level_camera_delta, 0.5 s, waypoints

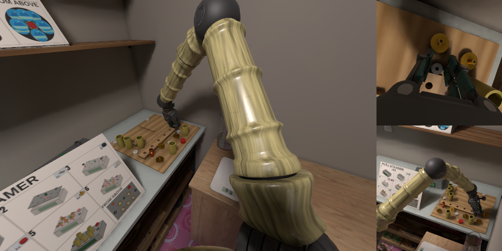R -92 532 790, 18 93 32, 88 0 -48, 35. Base. Camera 571, 0 56 83, 100 0 0

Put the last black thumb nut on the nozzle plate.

R500499500500500500465 B500500500
